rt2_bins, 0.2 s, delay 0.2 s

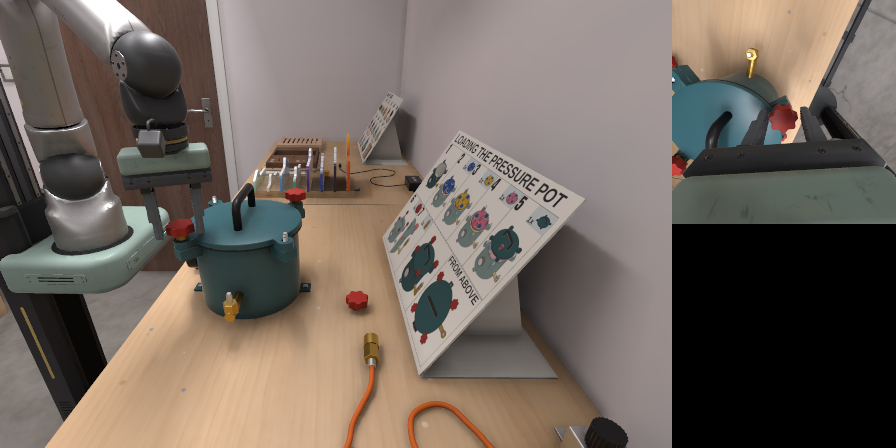R 379 -262 167, -1 0 -100, -92 -40 0, 46. Base. Camera 619 -741 396, 0 91 -42, 100 1 1

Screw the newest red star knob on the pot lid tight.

0 128 128 128 128 128 41 183 128 128 128
